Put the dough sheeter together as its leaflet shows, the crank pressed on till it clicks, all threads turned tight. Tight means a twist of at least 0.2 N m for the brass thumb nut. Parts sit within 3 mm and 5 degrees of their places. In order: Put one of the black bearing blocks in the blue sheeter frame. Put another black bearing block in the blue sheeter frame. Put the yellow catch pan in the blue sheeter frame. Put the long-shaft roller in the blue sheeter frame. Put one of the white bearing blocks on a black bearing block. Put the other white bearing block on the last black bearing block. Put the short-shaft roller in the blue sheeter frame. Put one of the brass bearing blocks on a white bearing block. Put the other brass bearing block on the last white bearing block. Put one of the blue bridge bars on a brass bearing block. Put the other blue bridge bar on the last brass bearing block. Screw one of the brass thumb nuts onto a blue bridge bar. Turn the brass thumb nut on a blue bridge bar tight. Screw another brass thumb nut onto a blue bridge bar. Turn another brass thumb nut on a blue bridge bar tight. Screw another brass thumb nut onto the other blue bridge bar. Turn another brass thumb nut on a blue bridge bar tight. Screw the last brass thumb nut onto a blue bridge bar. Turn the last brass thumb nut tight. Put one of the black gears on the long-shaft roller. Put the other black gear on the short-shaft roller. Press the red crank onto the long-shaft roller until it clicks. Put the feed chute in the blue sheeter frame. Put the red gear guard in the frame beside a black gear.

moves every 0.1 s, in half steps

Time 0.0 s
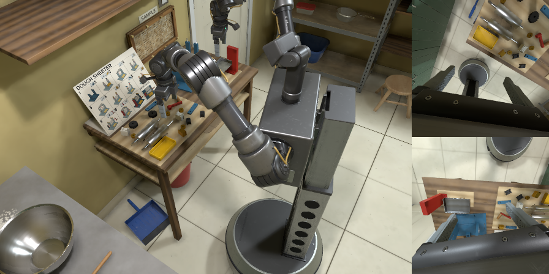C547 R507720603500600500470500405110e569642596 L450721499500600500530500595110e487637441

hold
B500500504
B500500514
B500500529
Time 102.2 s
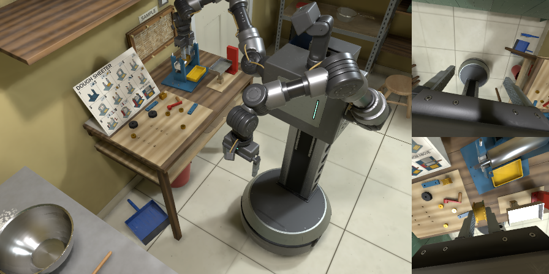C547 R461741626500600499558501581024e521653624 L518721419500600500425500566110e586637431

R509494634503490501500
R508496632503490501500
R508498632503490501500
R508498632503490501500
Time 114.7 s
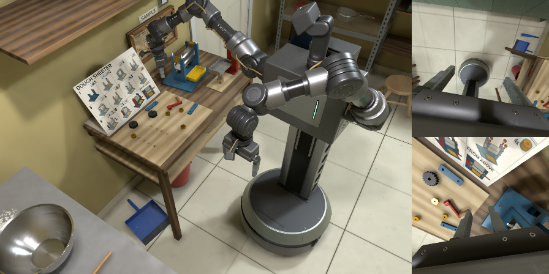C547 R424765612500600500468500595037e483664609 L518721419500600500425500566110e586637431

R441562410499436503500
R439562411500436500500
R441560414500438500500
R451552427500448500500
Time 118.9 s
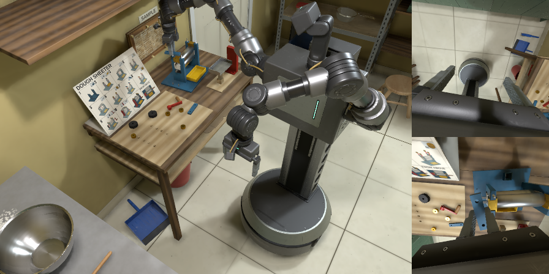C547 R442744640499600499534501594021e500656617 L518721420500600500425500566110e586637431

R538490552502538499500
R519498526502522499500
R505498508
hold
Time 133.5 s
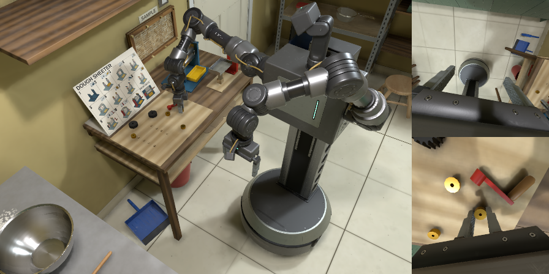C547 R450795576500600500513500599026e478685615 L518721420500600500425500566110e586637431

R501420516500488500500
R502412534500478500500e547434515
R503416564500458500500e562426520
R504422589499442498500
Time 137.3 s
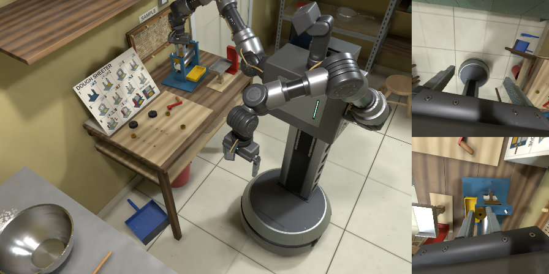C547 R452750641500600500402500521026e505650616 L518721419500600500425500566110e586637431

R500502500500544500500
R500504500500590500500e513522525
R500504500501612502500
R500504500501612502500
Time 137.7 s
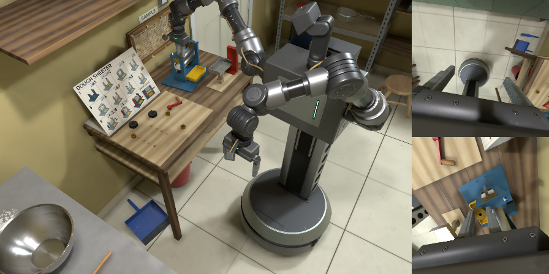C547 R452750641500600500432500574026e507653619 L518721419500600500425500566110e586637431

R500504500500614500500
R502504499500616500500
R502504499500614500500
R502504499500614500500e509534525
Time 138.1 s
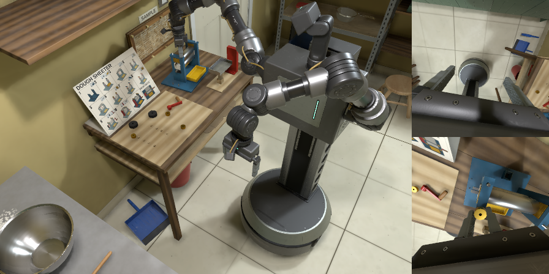C547 R452750641500600500508500600026e509658624 L518721419500600500425500566110e586637431

R502504499500614500500
R502504499500614500500
R502504499500612500500
R502504499502614499500e503514508
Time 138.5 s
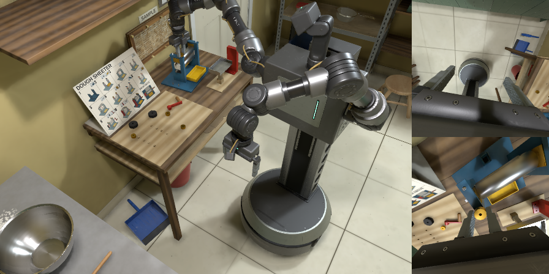C547 R452750642500600500578500562026e511664628 L518721419500600500425500566110e586637431

R502504499500614500500e498502501
R502504499500614500500
R502504499500614500500e498504501
R502504499500614500500e500502500
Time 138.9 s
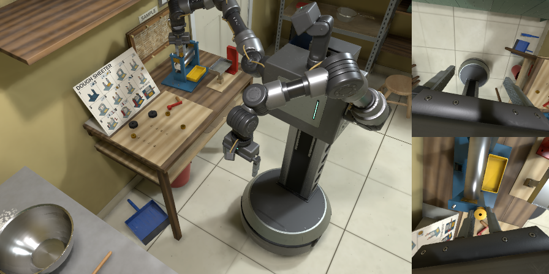C547 R452750642500600500599500486026e511665628 L518721420500600500425500566110e586637431

R502504499500616500500e497498499
R502504499500616500500e498502501
R502504499500614500500e498502501
R502504499500614500500e500502500
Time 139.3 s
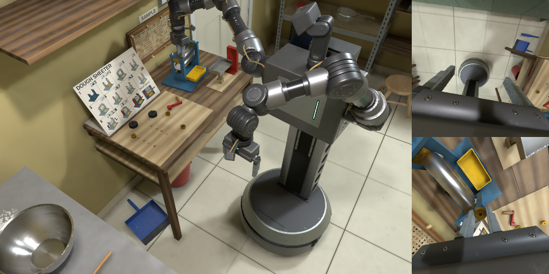C547 R452750642500600500556500417026e511665628 L518721419500600500425500566110e586637431

R502504499500612500500e498502501
R502504499500614500500e500500500
R500504500500616500500e498502501
R500504500500614500500e498502501
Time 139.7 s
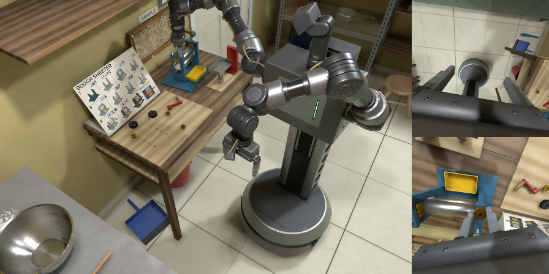C547 R452750641500600500478500403026e511664628 L518721419500600500425500566110e586637431

R500504500502614499500e499506503
R500504500500600500510e500500500
R500504500500522500507
R500504500500440500500
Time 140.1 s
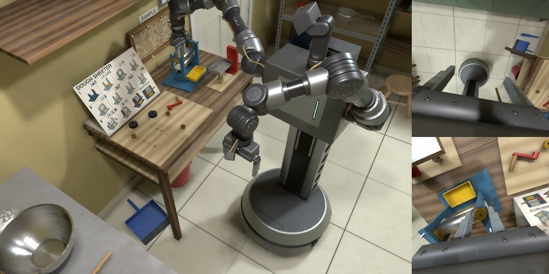C547 R452751642500600500443500418033e511664628 L518721420500600500425500566110e586637431

R500500500500396500500
R502498499500388500500
R502498499500386500500
R500498500500386500500
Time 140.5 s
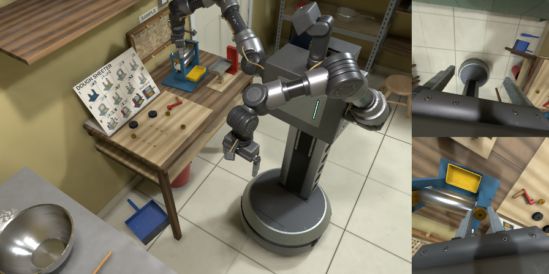C547 R452751641500600500520500402033e509659624 L518721419500600500425500566110e586637431

R500500500500386500500
R500500500500388500500e488470474
R502500499500388500500
R500498500500386500500
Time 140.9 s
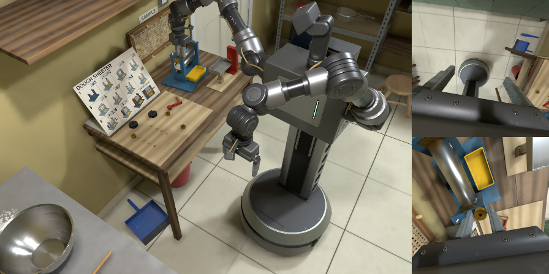C547 R452751641500600500585500448033e507653619 L518721419500600500425500566110e586636431

R500498500500388500500
R500498500500386500500
R501500502500388500500
R500500500500388500500
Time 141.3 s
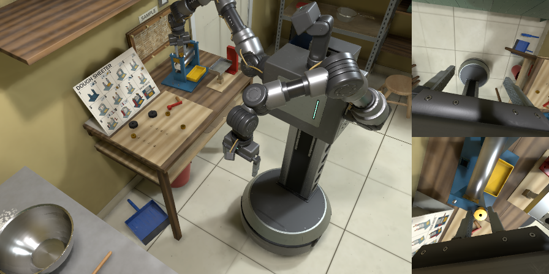C547 R452751642500600500596500527033e504649614 L518721420500600500425500566110e586637431

R502500499500388500500
R502498499500388500500
R500498500499386498500
R500500500499388498500
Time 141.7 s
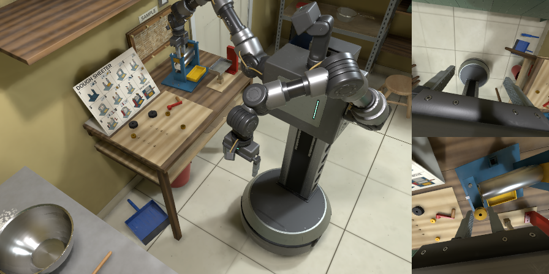C547 R452751641501600500545499589033e500646608 L518721419500600500425500566110e586636431

R500500500498388501500
R500500500498388501500
R501498502500386500500
R502498499500386500500
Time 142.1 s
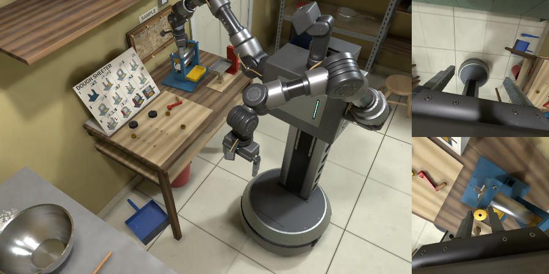C547 R452751642500600500465500594033e495644603 L518721420500600500425500566110e586636431

R500500500500388500500
R500500500500388500500
R500500500500388500500
R500500500500388500500
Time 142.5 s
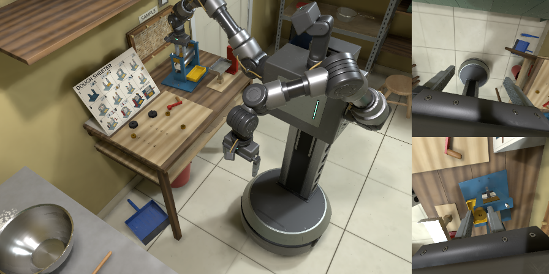C547 R452751641500600501408500539033e490644598 L518721420500600500425500566110e586636431

R500500500499386498500
R500498500499394498500
R502500499500434500500
hold
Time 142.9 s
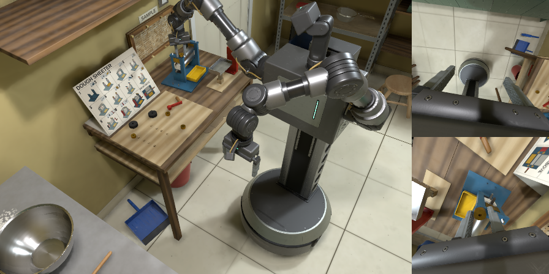C547 R452751641500600501402500479033e485645593 L518721419500600500425500566110e586636431

hold
R500498500
hold
R500500500500524500483
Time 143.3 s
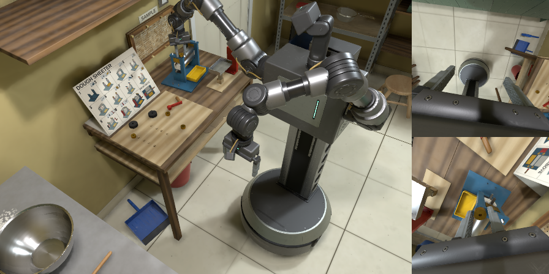C547 R452751641500600501402500481033e485645593 L518721419500600500425500566110e586637431

R500500500500568500500
R500498500500600500500
R500498500498610501500
R500498500501612502500
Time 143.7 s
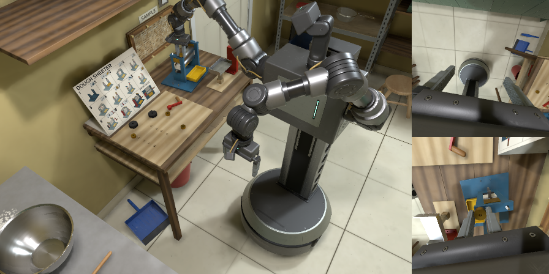C547 R452751641501600500413501549026e490645597 L518721420500600500425500566110e586637431

R500498500501612502500
R500498500501612502500
R500498500501614502500
R500498500501614502500
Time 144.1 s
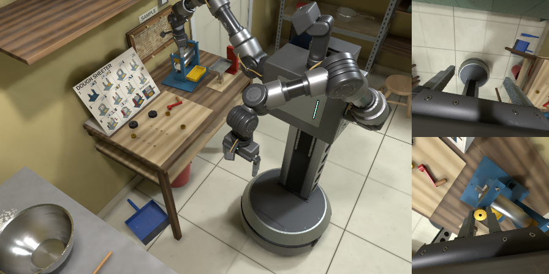C547 R452751641501600500476500597026e495644602 L518721420500600500425500566110e586637431

R500498500501612502500
R500498500501612502500
R500498500501612502500
R500498500501612502500
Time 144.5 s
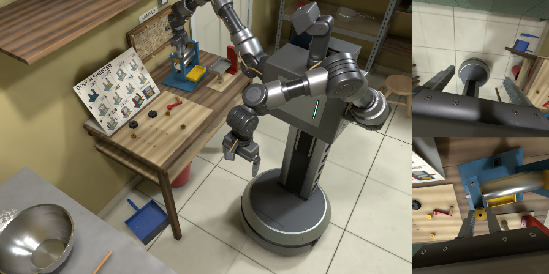C547 R452751641500600500555500584026e500646608 L518721419500600500425500566110e586637431

R500496500501610502500e516508518
R500496500503610501500
R500496500502612499500
R500496500500612500500
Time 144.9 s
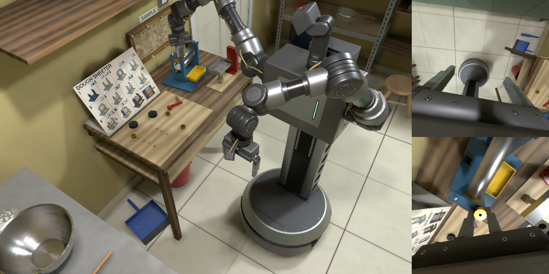C547 R452751641501600500598499518026e503648613 L518721420500600500425500566110e586637431

R500496500501612502500
R500496500501610502500
R500496500501612502500
R500496500500612500500
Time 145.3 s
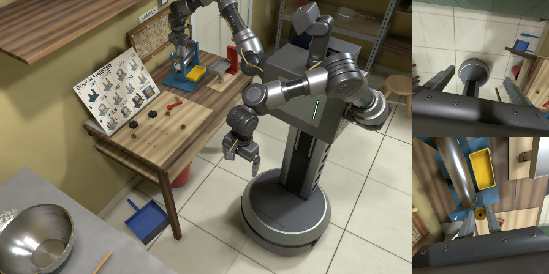C547 R452751641500600500581500441026e507653618 L518721420500600500425500566110e586637431

R500496500500614500500
R500496500501612502500
R500496500501612502500
R502496499501612502500
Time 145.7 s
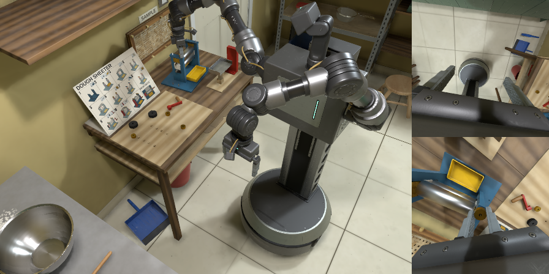C547 R452751641501600500512500401026e509658623 L518721420500600500425500566110e586637431

R502496499501612502500
R502496499501564502510
R502496499500478500507
R500496500500412500500e492472479
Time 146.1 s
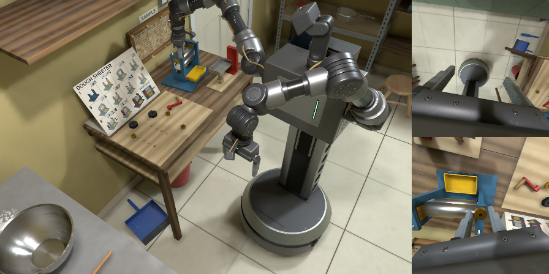C547 R452751642500600500493500400036e510661626 L518721420500600500425500566110e586637431

R499498498500388500500
R502500499500386500500
R500500500500388500500
R500500500500386500500
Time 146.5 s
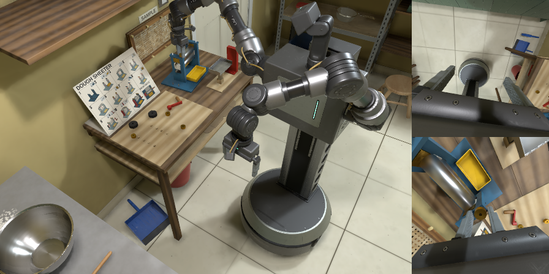C547 R452751642500600500569500428033e508655621 L518721420500600500425500566110e586637431

R500498500500388500500
R502498499500388500500
R502498499499388498500
R500500500499388498500
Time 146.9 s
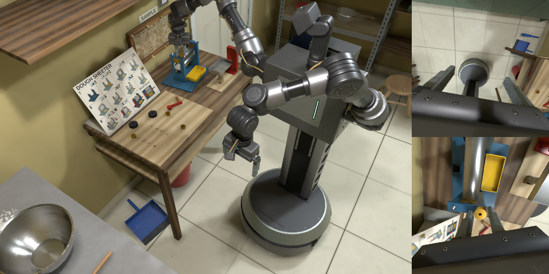C547 R452751641501600500600499501033e505650616 L518721419500600500425500566110e586637431

R500500500498386501500
R500500500498388501500
R500498500500388500500
R502498499500386500500
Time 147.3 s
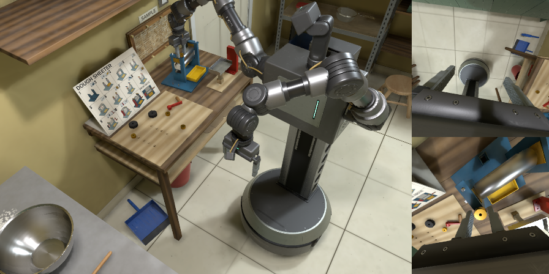C547 R452751642501600500567500574033e502647610 L518721420500600500425500566110e586637431

R502498499500386500500
R500500500500388500500e476488470
R500500500500388500500
R500500500500388500500
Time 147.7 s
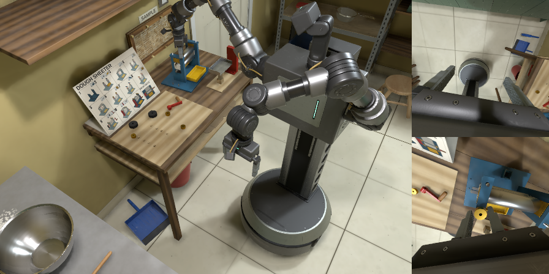C547 R452751641501600500491500600033e497644604 L518721419500600500425500566110e586636431

R500498500498388501500
R500498500498388501500
R500500500500386500500
R500500500500386500500
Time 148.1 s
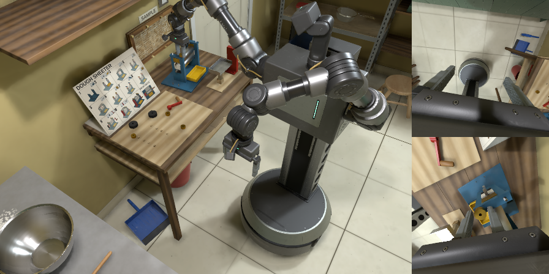C547 R452751641500600500421500561033e492644599 L518721420500600500425500566110e586637431

R500500500499388498500
R500498500499388498500
R501500502500386500500
R502500499500390500500
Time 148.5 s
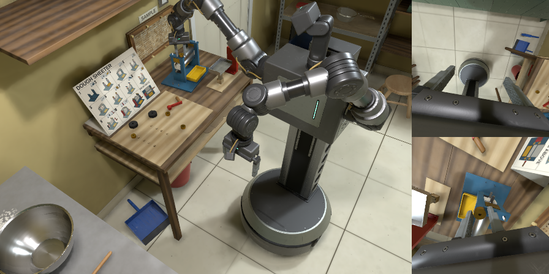C547 R452751642500600500401500484033e486645594 L518721419500600500425500566110e586637431

R502500499500388500500
R500500500500412500500
R500500500500456500500
hold
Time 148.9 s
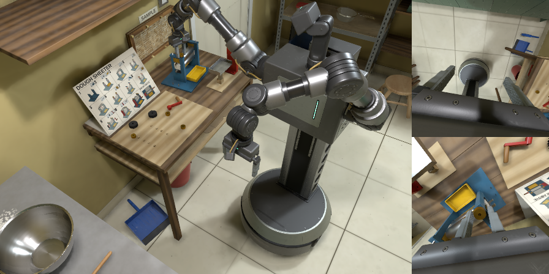C547 R452751641500600500422500438033e482647591 L518721419500600500425500566110e586637431

hold
hold
hold
R500498500500544500483
R500500500500590500500
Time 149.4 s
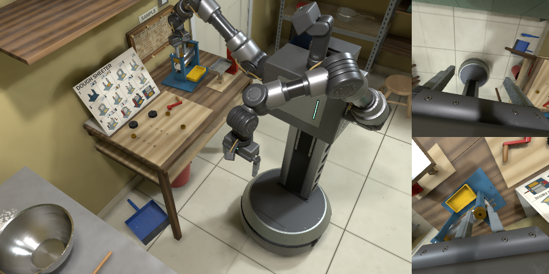C547 R452751642500600500415500448033e483646591 L518721419500600500425500566110e586637431

R502500499500610500500
R501500497498612501500
R501500497498612501500
R499500498501612502500
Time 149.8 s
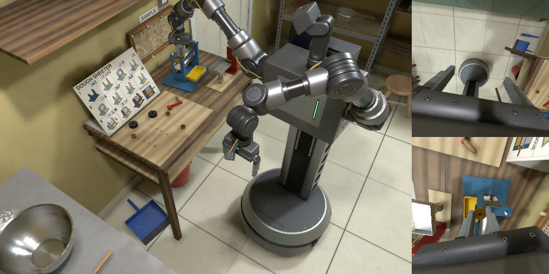C547 R452751642500600500403500525024e489645596 L518721419500600500425500566110e586637431

R500500500501612502500
R500500500500612500500
R500500500500612500500
R500500500501612502500
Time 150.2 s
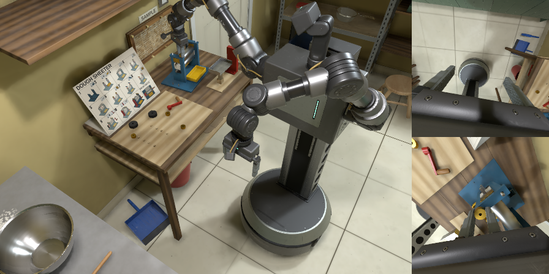C547 R452751641501600500452500588024e494644601 L518721419500600500425500566110e586637431

R500500500501610502500
R500500500501610502500
R500500500501610502500
R500500500501610502500
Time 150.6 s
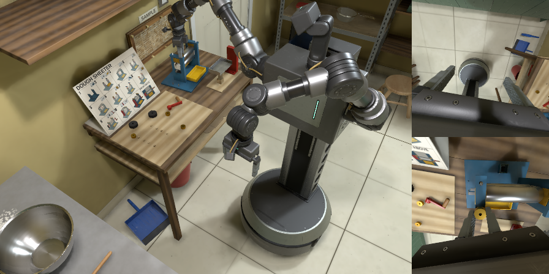C547 R452751641501600500531500595024e499645607 L518721419500600500425500566110e586637431

R500500500501610502500
R500500500501612502500
R500500500501612502500
R500500500500612500500
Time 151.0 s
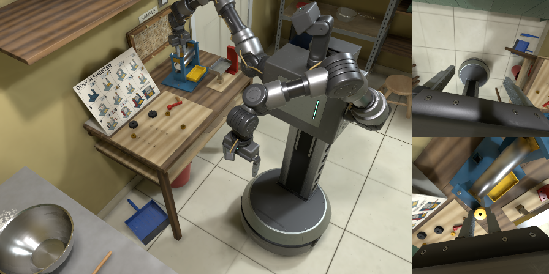C547 R452751641500600500590500543024e503648612 L518721419500600500425500566110e586637431

R500500500500610500500
R500500500500612500500
R500500500500612500500
R500500500500612500500e510518520
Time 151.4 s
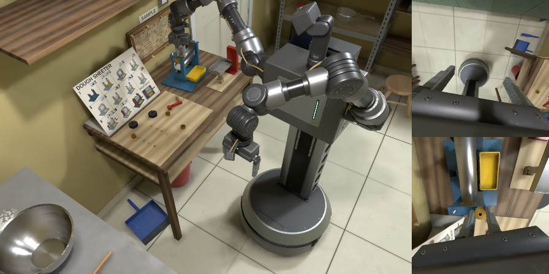C547 R452751641500600500593500464024e507652618 L518721419500600500425500566110e586637431

R500500500500612500500
R500500500503612501500
R500500500503612501500
R502500499500610500500
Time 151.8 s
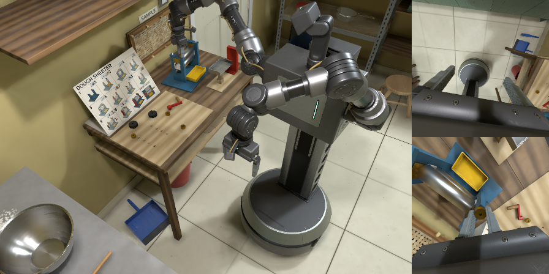C547 R452751641501600500537500407024e509657622 L518721420500600500425500566110e586637431

R502500499501610502500
R502502499501596502510
R502500499500522500509
R502500499500440500500
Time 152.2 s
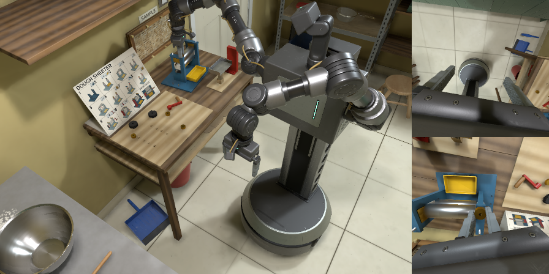C547 R452751642500600500483500401024e510661626 L518721420500600500425500566110e586637431

R502500499500396500500
R500500500500386500500
R500500500500386500500
R500500500500388500500e487472472
